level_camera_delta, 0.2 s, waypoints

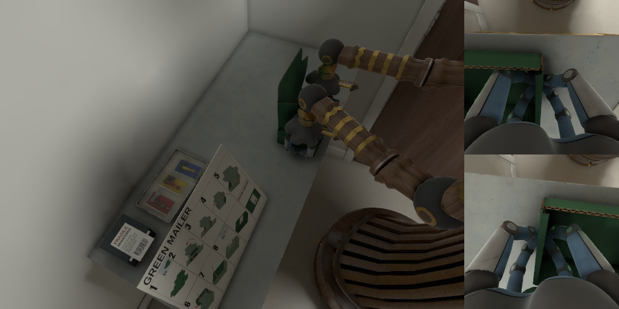R 282 952 780, 3 100 6, -92 5 -39, 8, tips 0 -16 174, 13 3 173, 2 12 172, -12 -7 172. L 189 952 570, 0 100 -1, 33 -1 -95, 11, tips 0 10 173, 20 -4 168, 4 -21 168, -9 0 172. Base. Camera 972, -6 86 50, 100 7 0

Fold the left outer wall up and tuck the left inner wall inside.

R473504511501499501492t500504498i495499497m499495497r505502497 L476508514500499501489t500486490i492504496m495506497r524500483 B500500500
